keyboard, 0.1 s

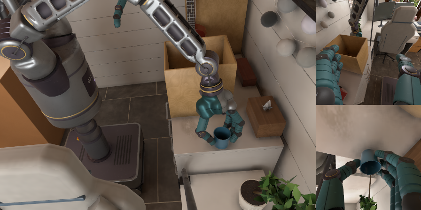R 160 836 610, 15 97 -21, 93 -6 35, 63, tips 0 -42 231, 37 35 233, 0 50 235, -37 35 233. L -146 474 1087, 25 41 -88, -97 4 -25, 202, tips 0 120 232, 37 -117 234, 0 -117 234, -37 -117 234. Camera 889, -9 70 70, 99 13 0

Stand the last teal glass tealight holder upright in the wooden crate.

R> d1 r5 s1 x15 thumb 0 -1 0 index 0 1 0
